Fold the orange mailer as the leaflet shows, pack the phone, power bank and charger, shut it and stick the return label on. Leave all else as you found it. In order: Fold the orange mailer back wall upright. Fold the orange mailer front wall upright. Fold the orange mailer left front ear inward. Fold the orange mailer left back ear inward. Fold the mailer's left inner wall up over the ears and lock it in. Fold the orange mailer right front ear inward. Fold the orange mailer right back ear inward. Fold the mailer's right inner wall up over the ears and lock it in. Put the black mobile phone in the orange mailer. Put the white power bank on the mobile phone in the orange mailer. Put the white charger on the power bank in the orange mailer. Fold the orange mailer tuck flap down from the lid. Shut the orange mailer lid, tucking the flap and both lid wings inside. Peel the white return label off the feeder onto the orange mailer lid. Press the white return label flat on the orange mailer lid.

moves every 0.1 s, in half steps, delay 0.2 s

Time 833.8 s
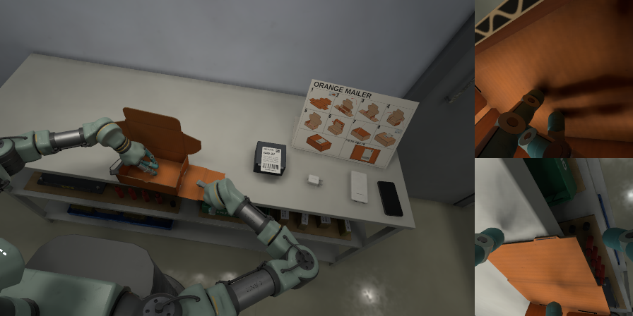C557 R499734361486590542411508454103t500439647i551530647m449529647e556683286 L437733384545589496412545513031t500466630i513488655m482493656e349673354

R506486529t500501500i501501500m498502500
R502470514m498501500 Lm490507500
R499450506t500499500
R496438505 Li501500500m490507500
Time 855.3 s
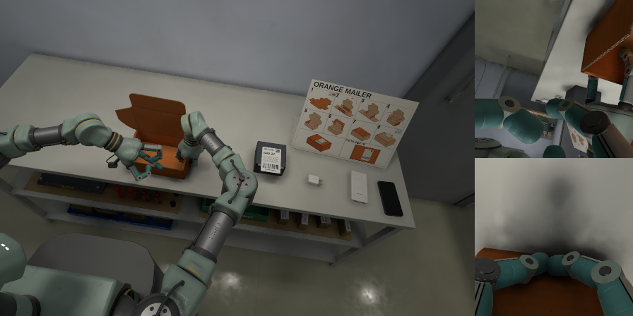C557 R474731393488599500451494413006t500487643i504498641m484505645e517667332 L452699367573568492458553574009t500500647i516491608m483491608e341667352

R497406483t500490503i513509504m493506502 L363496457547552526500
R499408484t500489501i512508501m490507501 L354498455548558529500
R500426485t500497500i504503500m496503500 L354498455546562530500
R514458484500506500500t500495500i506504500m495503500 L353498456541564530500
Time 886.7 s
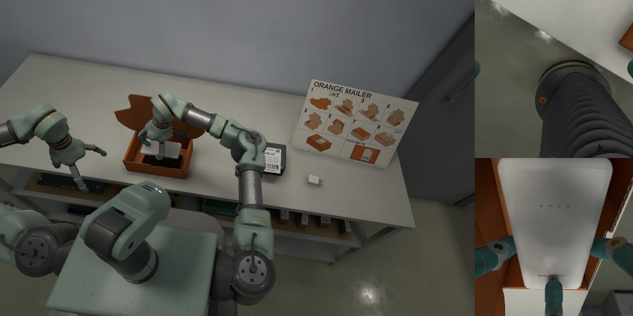C557 R442711396470595503444485418059t500455646i537523647m479512643e523664365 L391701363500600500561500579142t500583646i571459646m430460646e332646326

R505554504
R504536500
R502528496
R502516496
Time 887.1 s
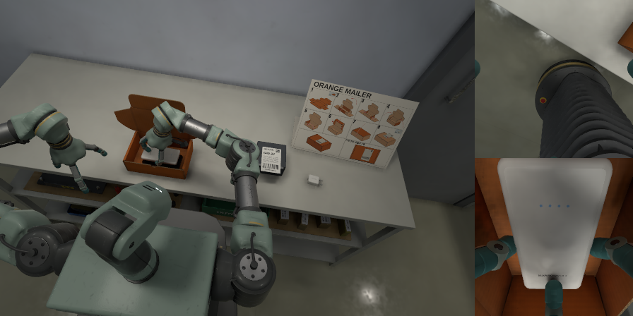C557 R440725399469595504442485420059t500455646i537523647m479512643e521674363 L391701363500600500561500579142t500583646i571459646m430460646e332646326

hold
hold
hold
hold
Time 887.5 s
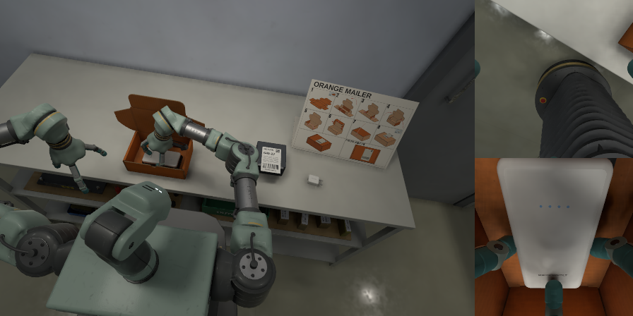C557 R440729398469595504442485420059t500455646i537523647m479512643e521677363 L391701363500600500561500579142t500583646i571459646m430460646e332646326

hold
R505496498
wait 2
R503496497
hold
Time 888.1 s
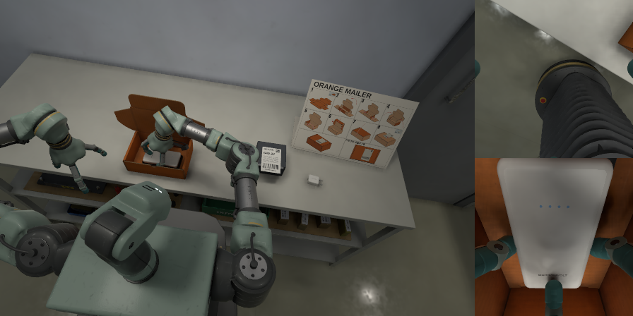C557 R441729399470595504442485420059t500455646i537523647m479512643e521677363 L391701363500600500561500579142t500583646i571459646m430460646e332646326

hold
Rt500508499i493492498
Rt500501500i499499500
Rt500499500i501500500m499501500
Rt500497500i502500500m497502500
R502498496t500496500i503501500m496502500
Ri503501500
hold
Rt500502500i500499500m488507503
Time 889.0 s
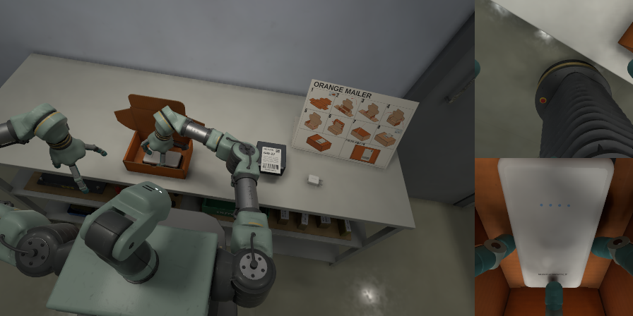C557 R441729398470595504442485420065t500451647i539525647m477513643e521677363 L391701363500600500561500579142t500583646i571459646m430460646e332646326

R502490496i501499500m485509503
R502474496m486508503
R501446494t500498500i503500500m489506501
R501412489
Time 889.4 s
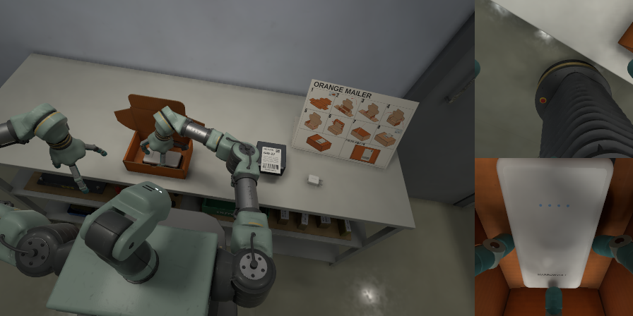C557 R441729398470595504442485420074t500451647i541525647m467519645e521677363 L391701363500600500561500579142t500583646i571459646m430460646e332646326

R500400487t500497500i503501500m495503500
R501412487
R508440488
R526466488500502500500
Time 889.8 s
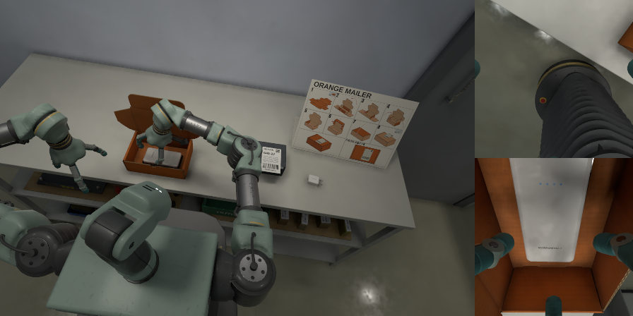C557 R441717397469595504442485420084t500449647i544525647m457525646e522669364 L391701363500600500561500579142t500583646i571459646m430460646e332646326

R557484482t500501500i499500500
R597490472
R633490464500502500500t500502500i497498500m503498500
R657488460500504500500t500506500i493495500m508495500
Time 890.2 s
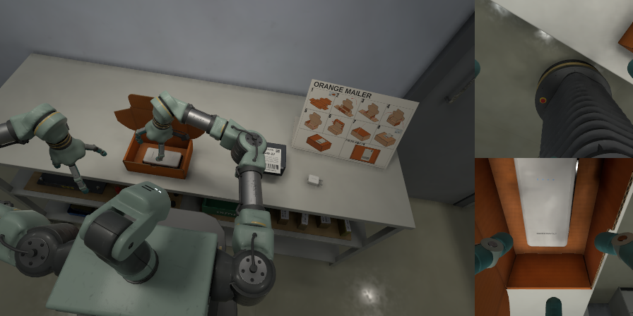C557 R444709395470595505441485420087t500449647i544526647m456526646e526665365 L391701363500600500561500579142t500583646i571459646m430460646e332646326

R667488462t500502500i498499500m502499500
R670488466497504501500i501501500e650510441
R671488473498504499500t500499500i502501500m498501500
R672490476498504499500
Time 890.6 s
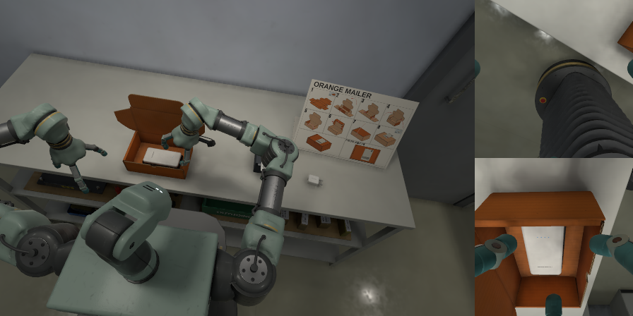C557 R469708389470595506440486421077t500453647i540523647m460523646e551665360 L391701363500600500561500579142t500583646i571459646m430460646e332646326

R673490483500504500500t500501500i499499500m501500500
R674494485500504500500
R675496488500504500500t500502500i498499500m502499500
R674500490498504499500t500506499i493496499m507496499
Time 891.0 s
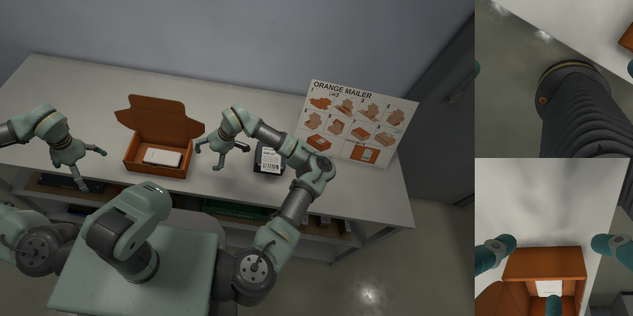C557 R499706385470595506438485423080t500452647i542524647m459524646e576665346 L391701363500600500561500579142t500583646i571459646m430460646e332646325

R673504492498504499500t500502500i498499500m502499500
R673510494498504499500
R672516495500504500500t500499500
R672520495500504500500
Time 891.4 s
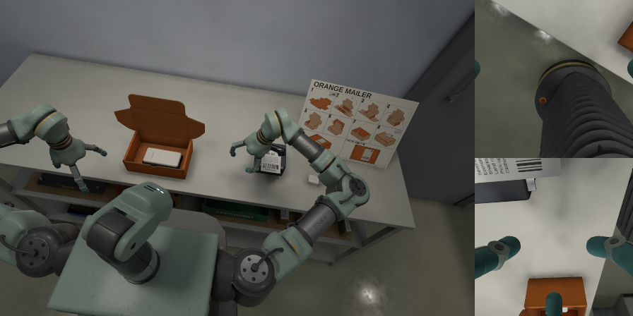C557 R530706384469595506436484425070t500456646i537521646m463522646e594663329 L391701363500600500561500579142t500583646i571459646m430460646e332646325

R670528495501504498500t500502500i497498500m503498500
R669534492501504498500t500506499i492496498m507496499
R663542491501504498500t500501500i498499500m502499500
R654546490501504498500t500500501i501501500m499500500
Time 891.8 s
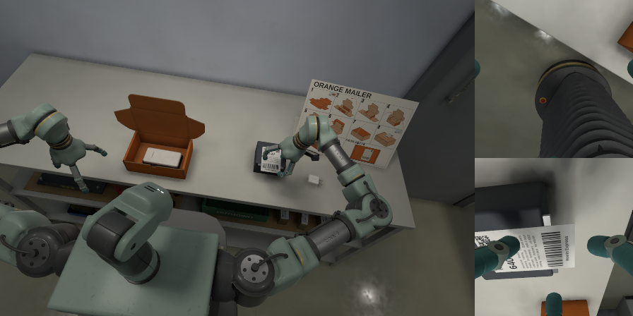C557 R560710384469595507434484426072t500456646i538522647m462522646e604662314 L391701363500600500561500579142t500583646i571459646m430460646e332646325

R631546488t500499501m498501501
R597536490501502498500
R559522492
R526508496
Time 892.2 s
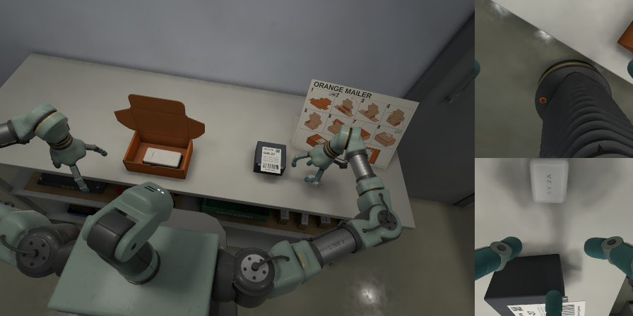C557 R588718382470595508433484428067t500457647i536521646m464521646e607663307 L391701363500600500561500579142t500583646i571459646m430460646e332646325

hold
hold
hold
hold
